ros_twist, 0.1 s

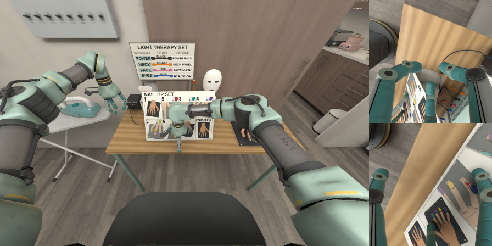R 561 32 908, 18 0 -98, 98 1 18, 142, tips 0 -83 147, 71 40 147, -71 42 147. L 637 365 1065, 0 0 -100, 66 75 0, 35, tips 0 26 147, 22 -13 147, -22 -13 147. Base. Head 0 45. Camera 109 2 1487, 70 0 -71, 0 -100 0

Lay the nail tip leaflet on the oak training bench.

right_twist: {linear: {x: 0.055, y: 0.002, z: -0.004}, angular: {x: -0.01, y: -0.10, z: 0.01}}
right_gripper: {position: 0.142}
right_thumb: {thumb_x: 0.000, thumb_y: 0.000, thumb_z: 0.000}
right_index: {index_x: 0.000, index_y: 0.000, index_z: 0.000}
right_middle: {middle_x: -0.004, middle_y: -0.010, middle_z: 0.001}
left_twist: {linear: {x: 0.009, y: 0.024, z: -0.034}, angular: {x: 0.00, y: 0.00, z: 0.09}}
left_gripper: {position: 0.035}
left_thumb: {thumb_x: 0.000, thumb_y: 0.000, thumb_z: 0.000}
left_index: {index_x: 0.000, index_y: 0.000, index_z: 0.000}
left_middle: {middle_x: 0.000, middle_y: 0.000, middle_z: 0.000}
cmd_vel: {linear: {x: 0.000, y: 0.000}, angular: {z: 0.00}}
head: {pan: 0.00, tilt: 0.00}
